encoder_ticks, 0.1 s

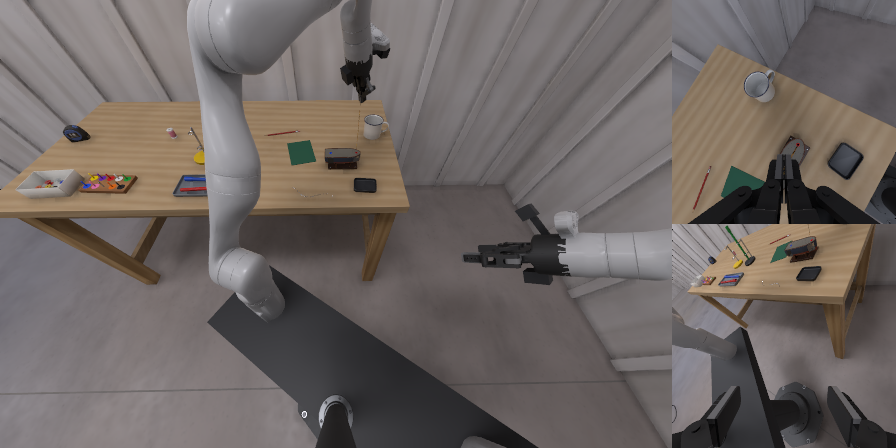R joints 1 9 -1 117 -52 65 79, 377 -97 1044, -1 72 -70, 80 -41 -43, 85. L joints -12 30 -14 55 9 73 27, 695 387 1140, 39 4 -92, -41 -89 -21, 1. Camera 4 39 1496, 48 31 -82, 55 -84 0
2059,2146,2037,3377,1457,2789,2948,85,1908,2388,1884,2673,2152,2879,2357,1

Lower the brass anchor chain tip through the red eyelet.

2059,2147,2037,3377,1457,2790,2948,85,1908,2388,1884,2672,2152,2878,2357,0
